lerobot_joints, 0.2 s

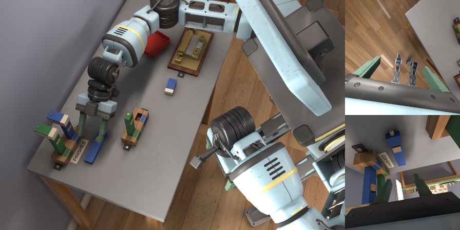R joints 121 38 -89 78 -80 46 -14, 707 -148 92, 45 55 -70, -77 64 1, 56. L joints 151 35 -87 111 119 -99 79, 413 128 238, 0 0 -100, 0 -100 0, 110. Torso joints 329. Base. Camera 670 418 1127, -19 -46 -87, -94 35 2
{"right_j1.pos": 121.3, "right_j2.pos": 38.4, "right_j3.pos": -89.0, "right_j4.pos": 78.1, "right_j5.pos": -80.2, "right_j6.pos": 45.8, "right_j7.pos": -14.4, "right_grip.pos": 51, "left_j1.pos": 150.9, "left_j2.pos": 35.1, "left_j3.pos": -86.7, "left_j4.pos": 111.1, "left_j5.pos": 119.3, "left_j6.pos": -99.3, "left_j7.pos": 79.2, "left_grip.pos": 100, "t1.pos": 329.2, "forward.pos": 0.0, "left.pos": 0.0, "turn_left.pos": 0.0}

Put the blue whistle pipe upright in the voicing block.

{"right_j1.pos": 119.8, "right_j2.pos": 38.2, "right_j3.pos": -89.2, "right_j4.pos": 77.8, "right_j5.pos": -80.9, "right_j6.pos": 44.5, "right_j7.pos": -14.9, "right_grip.pos": 51, "left_j1.pos": 150.9, "left_j2.pos": 35.1, "left_j3.pos": -86.7, "left_j4.pos": 111.1, "left_j5.pos": 119.3, "left_j6.pos": -99.3, "left_j7.pos": 79.2, "left_grip.pos": 100, "t1.pos": 329.3, "forward.pos": -0.1, "left.pos": 0.1, "turn_left.pos": 0.0}
